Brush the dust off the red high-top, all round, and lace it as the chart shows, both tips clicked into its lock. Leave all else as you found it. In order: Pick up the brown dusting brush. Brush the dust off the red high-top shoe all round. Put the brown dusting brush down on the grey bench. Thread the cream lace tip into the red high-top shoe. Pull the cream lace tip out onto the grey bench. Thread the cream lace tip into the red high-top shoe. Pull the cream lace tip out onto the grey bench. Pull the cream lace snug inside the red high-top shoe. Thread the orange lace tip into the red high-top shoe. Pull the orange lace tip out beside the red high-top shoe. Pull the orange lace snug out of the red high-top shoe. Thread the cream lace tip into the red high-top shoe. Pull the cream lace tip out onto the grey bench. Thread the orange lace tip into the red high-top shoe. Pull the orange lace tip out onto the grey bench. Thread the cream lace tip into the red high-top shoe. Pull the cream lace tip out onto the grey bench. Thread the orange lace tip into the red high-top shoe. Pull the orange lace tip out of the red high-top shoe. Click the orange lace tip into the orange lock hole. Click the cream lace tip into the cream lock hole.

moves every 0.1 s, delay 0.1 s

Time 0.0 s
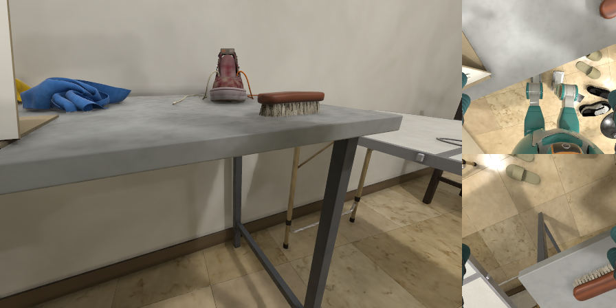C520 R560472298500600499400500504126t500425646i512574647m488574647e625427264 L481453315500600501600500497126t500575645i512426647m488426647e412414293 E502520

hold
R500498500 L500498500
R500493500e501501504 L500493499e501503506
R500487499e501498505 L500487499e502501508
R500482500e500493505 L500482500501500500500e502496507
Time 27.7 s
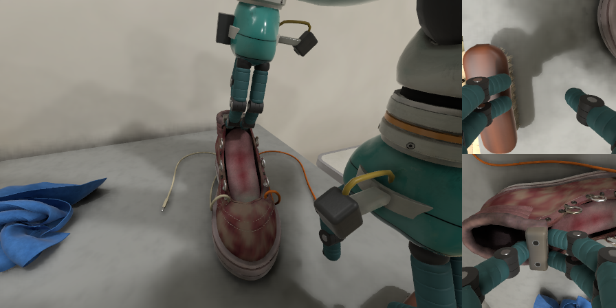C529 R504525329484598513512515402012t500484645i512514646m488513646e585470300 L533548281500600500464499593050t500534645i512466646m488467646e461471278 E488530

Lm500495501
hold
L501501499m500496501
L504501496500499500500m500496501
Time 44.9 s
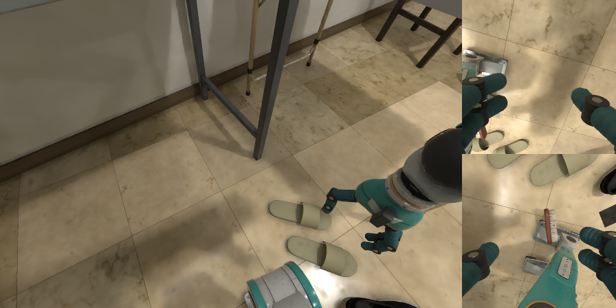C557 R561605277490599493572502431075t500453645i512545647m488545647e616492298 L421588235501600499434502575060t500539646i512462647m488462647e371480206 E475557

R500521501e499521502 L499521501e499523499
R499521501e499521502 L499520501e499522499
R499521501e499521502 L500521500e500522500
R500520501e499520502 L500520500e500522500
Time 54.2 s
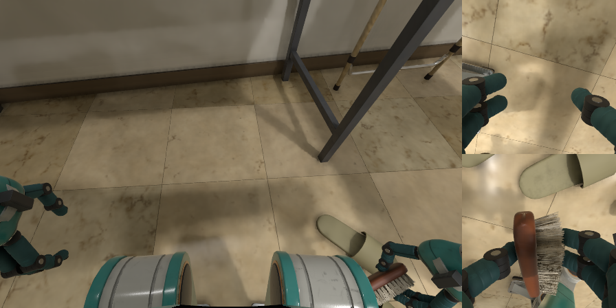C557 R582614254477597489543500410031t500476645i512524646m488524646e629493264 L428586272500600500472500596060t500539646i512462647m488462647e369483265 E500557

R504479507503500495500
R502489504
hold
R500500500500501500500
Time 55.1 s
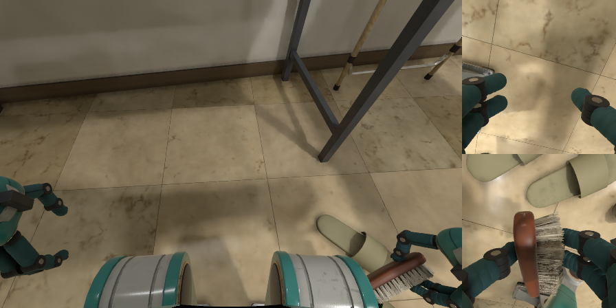C557 R584607257484598493542500409031t500476645i512524646m488524646e633486263 L428586272500600500472500596060t500539646i512462647m488462647e369483265 E500557

R500489501e498488501 L500489501e500489495
R500485501e498484500 L500485500e500485494
R500481500500500500500e499481500 L500482500e500482495
R500477501e499477501 L500477500e500478496
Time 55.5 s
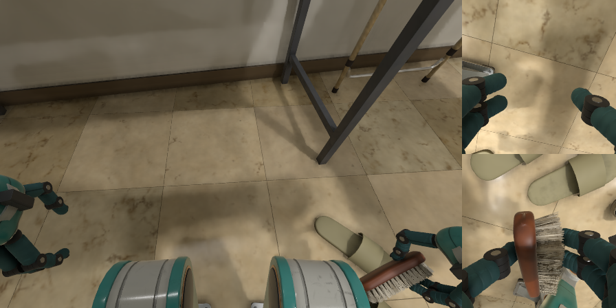C557 R584607257484598493542500409031t500476645i512524646m488524646e633486263 L428586272500600501472499596060t500539646i512462647m488462647e369484264 E500557

R500474501e500474501 L500474501e499476496
R499474500e500475500 L500474501e499476496
R500476500e500476500 L500476500e499477497
R500479500e499479500 L500479500e500479497
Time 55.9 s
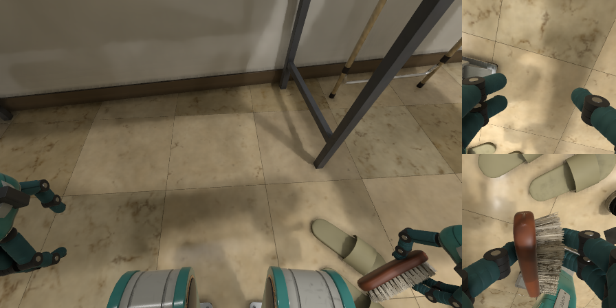C557 R583605257484598493542500409031t500476645i512524646m488524646e633485263 L428584272500600501472499596060t500539646i512462647m488462647e369484262 E500557

R500481500e499480500 L500481500e500481497
R500479500e499479501 L500480501e500480497
R500478501e499478501 L500478501e500479498
R500479501e499479500 L500479500e500479498
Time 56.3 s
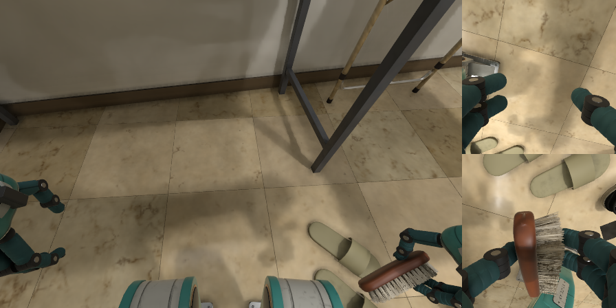C557 R584604257484598493542500409031t500476645i512524646m488524646e632484263 L428584272500600501472499596060t500539646i512462647m488462647e369483260 E500557

R499479500e499478500 L500479500e500479498
R500479500e499479501 L500480501e500479497
R500478501501500500500e499477501 L500478501501500500500e500478498
R500479501e499478500 L500479500e500479498
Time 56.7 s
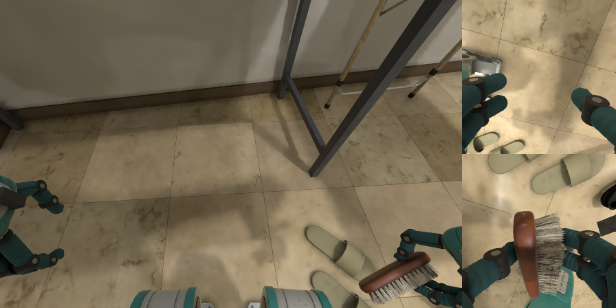C557 R584604257484598493542500409031t500476645i512524646m488524646e632483262 L428584272500600501472499596060t500539646i512462647m488462647e369483258 E500557

R499478501e499478500 L500478500e500479497
R500479500e499478500 L500479500e500479497
R500478501e499476501 L501478501e501478498
R500479501e498477500 L501479501e501479497
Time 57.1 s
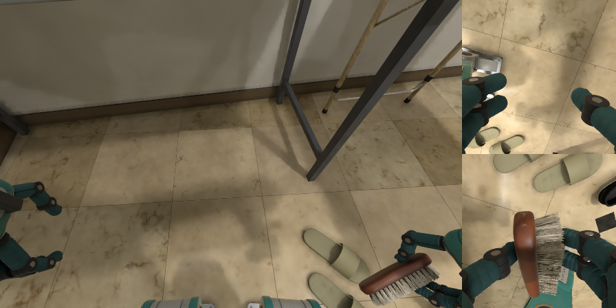C557 R583604256484599494542501409031t500476645i512524646m488524646e632483261 L428583271500600502472498596060t500539646i512462647m488462647e369483256 E500557

R500478502e497477500 L500479501e501478496
R500477500e497475500 L499477501e501476496
R500478501e496475500 L500478500e501476496
R500477501e496474500 L500477500e502475496
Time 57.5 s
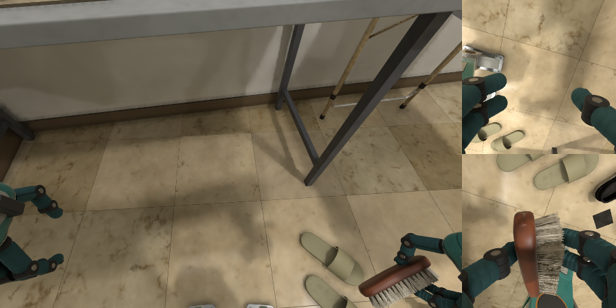C557 R583605255484599494542501409031t500476645i512524646m488524646e631484259 L428585270500600502472498596060t500539646i512462647m488462647e370484253 E500557

R500478500500500500500e495475501 L500478500501500500500e502476495
R500478500e495475501 L500478500e502477494
R500479500e494476501 L500480500e503478494
R500481499e492477501 L500481499499500500500e504479494
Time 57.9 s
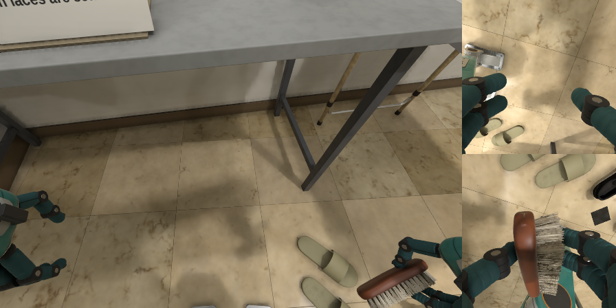C557 R583607254484599494542502409031t500476645i512524646m488524646e629485258 L428587269500600503472497596060t500539646i512462647m488462647e370486250 E500557

R500483498e490478501 L500483499e505480493
R499486497e487480501 L500487497499500500500e506483491
R500491495499500500500e488486502 L500493496e505489493
R500496495498500500500e492493504 L500497496499500500500e503495496
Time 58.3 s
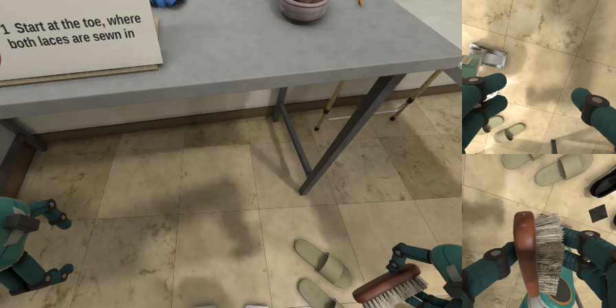C557 R583613252484599494542502409031t500476645i512524646m488524646e625488257 L428593267500600502472498596060t500539646i512462647m488462647e372490246 E500557

R500500494e496499504 L500501495498500500500
Re500500503
hold
R500499502500500500500
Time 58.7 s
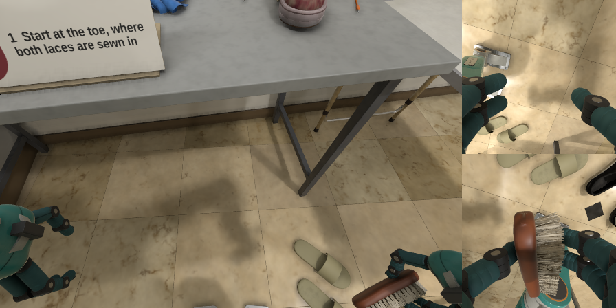C557 R583615250484598492542500409031t500476645i512524646m488524646e622488258 L428595265500600500472500596060t500539646i512462647m488462647e373491245 E500557

hold
L502495503t500503500i500497500m500497500
L506488505
L513477510
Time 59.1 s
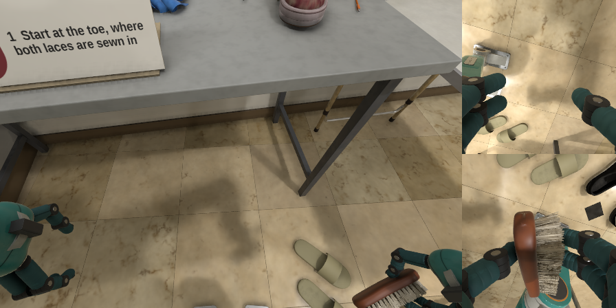C557 R584614250484598492542499409031t500476645i512524646m488524646e622488259 L429593266500600500472500596062t500541646i512461647m488461647e373490245 E500557

L519465514
R498496503502500502500 L524457517
R494489507504499504500 L525454518
R489480513508498508500 L526454518
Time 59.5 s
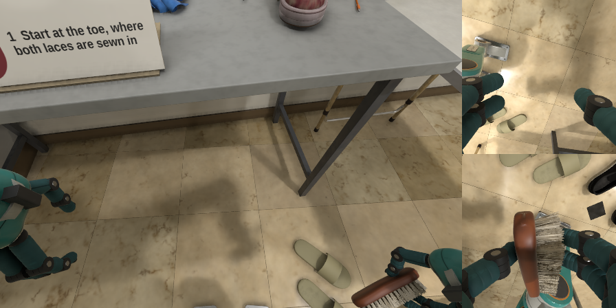C557 R583613251482598494542502409031t500476645i512524646m488524646e623487258 L438578272500600500471500596065t500542646i512459647m488460647e374486250 E500557

R482470521513497512500 L526454518
R478463525516496515500 L526454518
R477461527517495515500 L525455518
R477461527518496515500 L525455518
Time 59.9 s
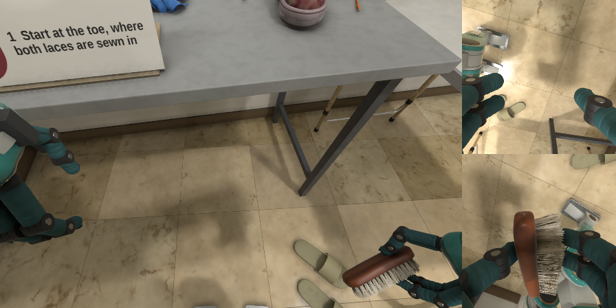C557 R574600260465593511544526414031t500476645i512524646m488524646e631482249 L449558279500600500471500596065t500542646i512459647m488459647e378481260 E500557

R476460527519497515500 L526454518
R477461526519497515500 L525454517500499500500
R477461527519497514500 L525454515
R475462525519497513500 L524454514500498500500
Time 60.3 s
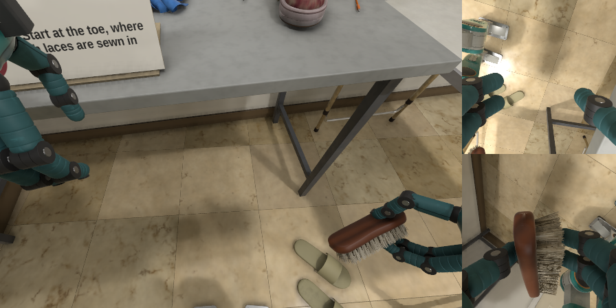C557 R565585271448580530540554426031t500476645i512524646m488524646e637479233 L458541286500600500471500596065t500542646i512459647m488459647e385474271 E500557

R472463522518498512500 L524453514
R468464519517499511500 L525453514500498500500
R464464515515499510500 L525452514500498500500
R461465512513500509500 L525453513500497501500
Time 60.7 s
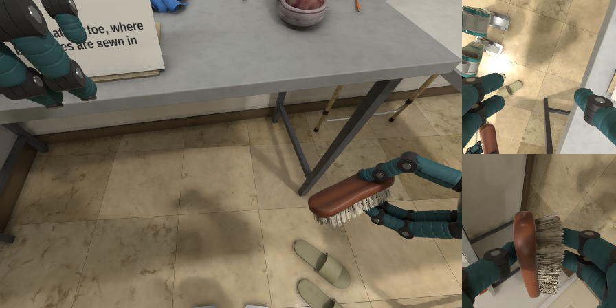C557 R553569281434560546531577444031t500476645i512524646m488524646e638486220 L469520292500600500468500595065t500542646i512459647m488459647e395465281 E500557

R459466511513500508500 L524454513
R458465510513500508500e486530490 L522459512500498500500
R459466509513500507500 L516469509
R460466509512501507500 L510481505500499500500
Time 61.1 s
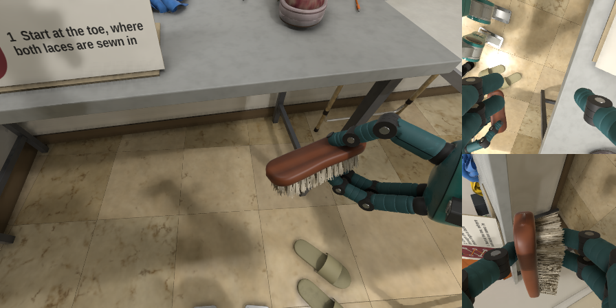C557 R533552286428540556520591463031t500476645i512524646m488524646e633497215 L480499297500600500465500594065t500542646i512459647m488459647e406456288 E500557

R459466510512501507500 L504491502
R459466510513501507500
R458466510513501507500t500529487i500475490m500474490 L500500501
R459466510513501507500
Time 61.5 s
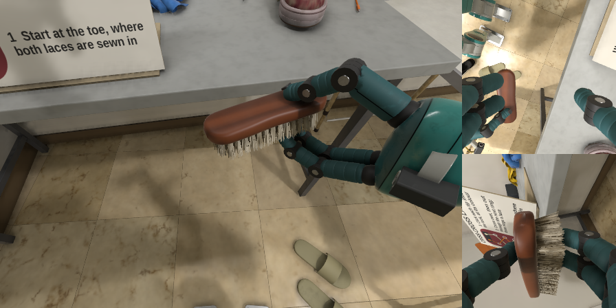C557 R516537291425521563511597480031t500476645i512524646m488524646e624511216 L482496298500600500464500593065t500542646i512459647m488459647e409453290 E500557

R459466509512501507500 L500500500
R464470508511501506500
R473477506509501504500
R483486504505501503500
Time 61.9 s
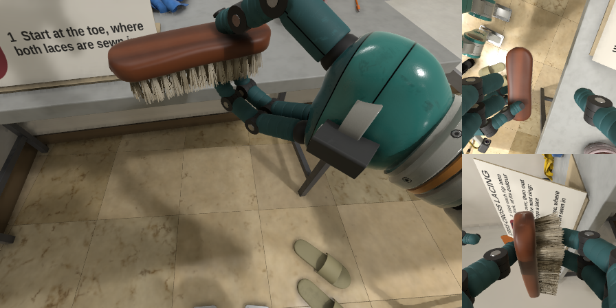C557 R500523295425503567502600497031t500476645i512524646m488524646e611524220 L482496298500600500464500593065t500542646i512459647m488459647e409453290 E500557

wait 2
R500500500
hold
E497493
E487471
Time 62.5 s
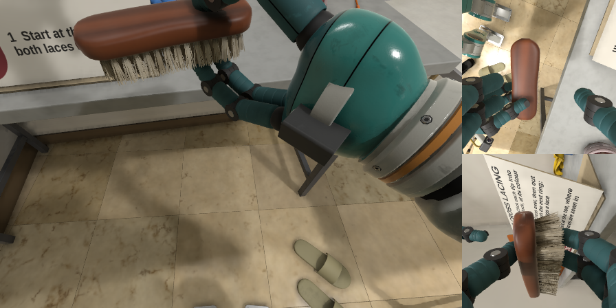C557 R497520296426500567500600500031t500476645i512524646m488524646e606527221 L482496298500600500464500593065t500542646i512459647m488459647e409453290 E500557

E474440
E463414
E459406
E465421
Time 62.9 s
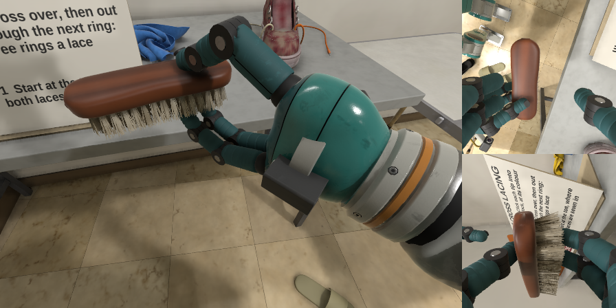C546 R491524292420500560500600500031t500476645i512524646m488524646e607530227 L477499293500600500456500590065t500542646i512459647m488459647e405456279 E495546

hold
hold
hold
hold
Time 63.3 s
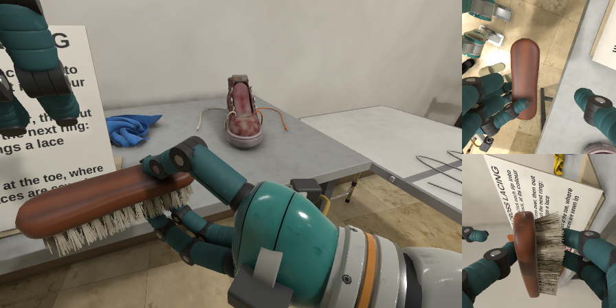C530 R484529287414500551500600500031t500476645i512524646m488524646e606535236 L470505287500600500446500584065t500542646i512459647m488459647e400461264 E488531

hold
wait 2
B502500500
B508498500
B518495499
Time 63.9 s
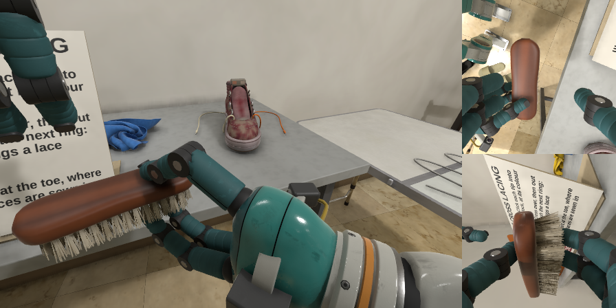C530 R484529287414500550500600500031t500476645i512524646m488524646e606536237 L469505287500600500446500584065t500542646i512459647m488459647e400462264 E488530

R500500502500500500500 B529492499
B540490498
B550488498
R500501502 B556486498
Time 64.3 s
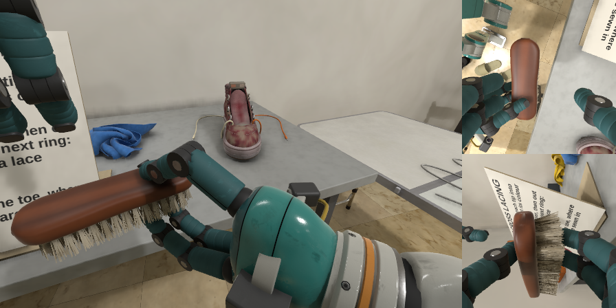C530 R484529287414500550500600500031t500476645i512524646m488524646e606536237 L469505287500600500446500584065t500542646i512459647m488459647e400462264 E488530

B561485498
B564484497
B565484497
B562484498
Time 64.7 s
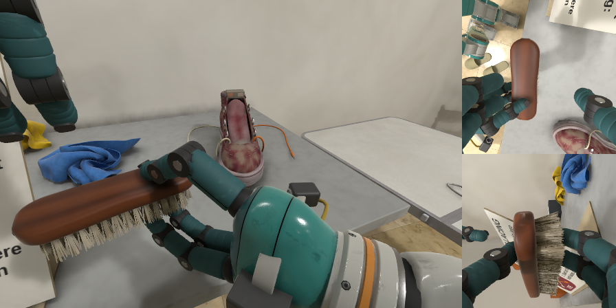C530 R484529287414500550500600500031t500476645i512524646m488524646e606536237 L469505287500600500446500584065t500542646i512459647m488459647e400462264 E488530

B558485498
B552487498
B545489498
B535491498
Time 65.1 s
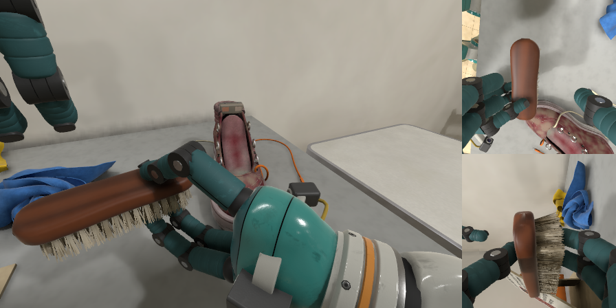C530 R484529287414500550500600500031t500476645i512524646m488524646e606535236 L469505287500600500446500584065t500542646i512459647m488459647e400461263 E488530

B525494499
B514497500
hold
hold
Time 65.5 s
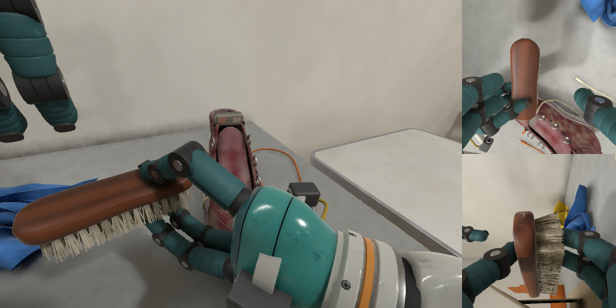C530 R484529287414500550500600500031t500476645i512524646m488524646e606535236 L469505287500600500446500584065t500542646i512459647m488459647e400461263 E488530

hold
hold
hold
hold
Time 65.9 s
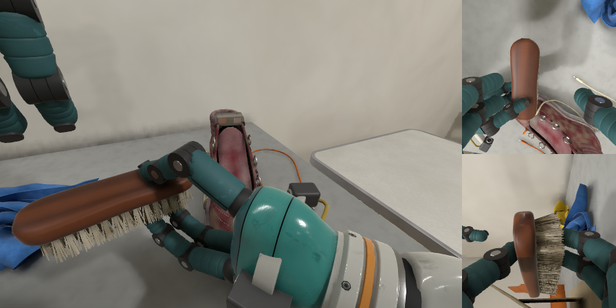C530 R484529287414500550500600500031t500476645i512524646m488524646e606536237 L469505287500600500446500584065t500542646i512459647m488459647e400461264 E488530

hold
hold
L503504500t500499500i500501500m500501500
L506509500t500491499i500506499m500507499
L511515499t500497500i500503500m500503500
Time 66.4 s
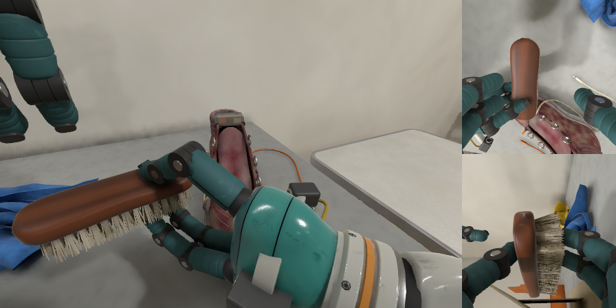C530 R484529287414500550500600500031t500476645i512524646m488524646e606536237 L470505287500600500446500584065t500542646i512459647m488460647e400462264 E488530

L514519498500499500500t500491499i500507499m500507499
L514522498t500501500i500501500m500499500
L513521498i500499500m500499500
L509518499
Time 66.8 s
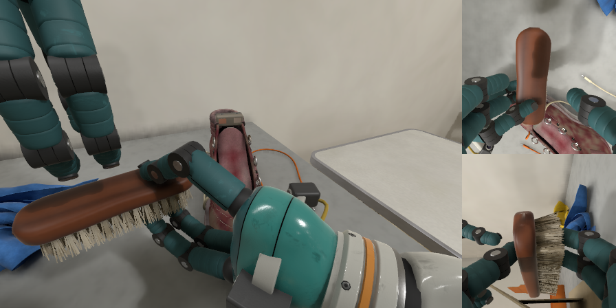C530 R484529287414500550500600500031t500476645i512524646m488524646e606536237 L475513286500600500445500584052t500535645i512465646m488465646e404466266 E488530

L504516500
L501514500
L500514499
L500513500
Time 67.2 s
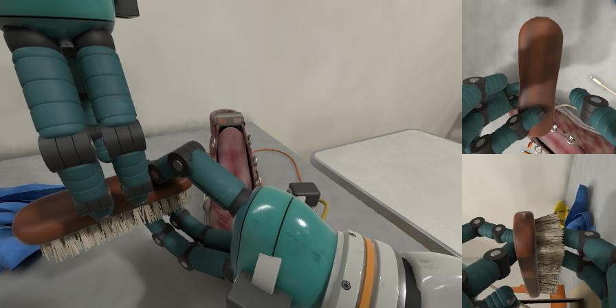C530 R484529287414500550500600500031t500476645i512524646m488524646e606536237 L477520286500600500445500583057t500538645i512463647m488463646e406471267 E488530

L500513500
L500510500
L500507500
hold
